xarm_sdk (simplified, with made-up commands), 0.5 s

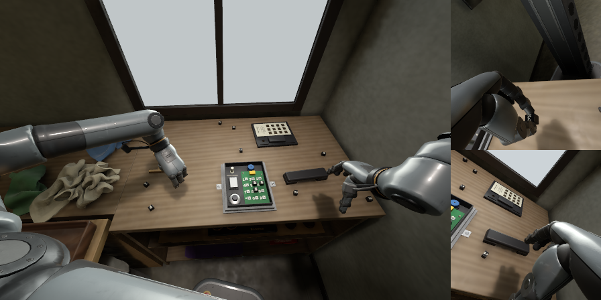R 437 -250 194, 0 0 -100, 100 0 0, 96, tips 17 -13 122, 29 106 123, 6 107 125, -18 107 121. L 421 260 92, 0 0 -100, 55 84 0, 1, tips 16 -34 124, 25 -59 125, 6 -44 68, -13 -41 61. Base. Head 11 48. Camera 127 16 641, 65 13 -75, 20 -98 0
right.set_servo_cartesian([436.7, -249.6, 194.0, -180.0, 0.1, 90.0])
right.set_gripper_position(850)
right.move_thumb(16.9, -12.7, 121.9)
right.move_index(29.1, 106.0, 123.5)
right.move_middle(5.6, 107.0, 124.6)
right.move_ring(-18.0, 106.8, 121.1)
left.set_servo_cartesian([421.1, 259.5, 92.2, 179.9, -0.2, 146.9])
left.set_gripper_position(11)
left.move_thumb(16.3, -33.8, 123.7)
left.move_index(24.6, -59.1, 124.8)
left.move_middle(5.6, -44.1, 67.7)
left.move_ring(-13.3, -41.0, 60.6)
base.move(0.0, 0.0, 0.0)
head.move(11.5, 48.3)

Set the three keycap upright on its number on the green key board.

right.set_servo_cartesian([436.9, -249.8, 193.9, -180.0, 0.0, 90.0])
left.set_servo_cartesian([472.1, 126.2, 91.3, 180.0, 0.1, 136.8])
left.set_gripper_position(0)
left.move_thumb(17.4, -39.5, 122.0)
left.move_index(24.6, -53.7, 123.2)
left.move_middle(5.6, -44.1, 67.6)
left.move_ring(-13.2, -41.1, 60.6)
